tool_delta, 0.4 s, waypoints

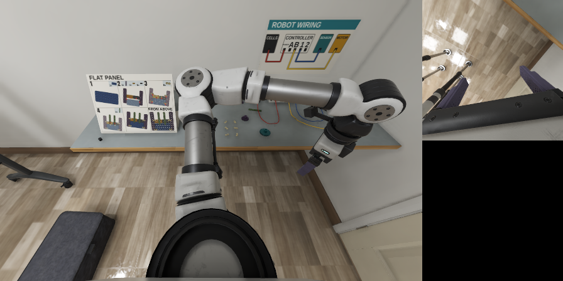R 312 391 260, 0 100 8, 70 -5 71, 110. Base. Camera 607, 0 76 65, 100 0 0

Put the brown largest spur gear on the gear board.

R515507502498505505500
